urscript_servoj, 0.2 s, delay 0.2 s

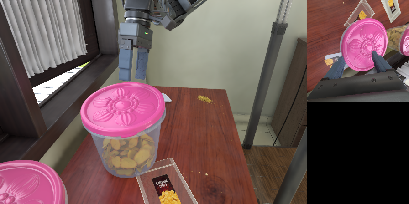R joints 4 51 -71 103 49 -92 99, 714 425 987, 10 35 -93, 25 90 36, 82. Torso joints 444. Camera 604 921 1206, 10 -85 -51, -99 -10 -3
servoj([0.0754, 0.8897, -1.2452, 1.8033, 0.8577, -1.6044, 1.7360])
rq_move(34)
set_torso([0.444])

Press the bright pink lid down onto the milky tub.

servoj([0.1015, 0.8520, -1.2758, 1.7938, 0.8328, -1.5883, 1.7155])
rq_move(0)
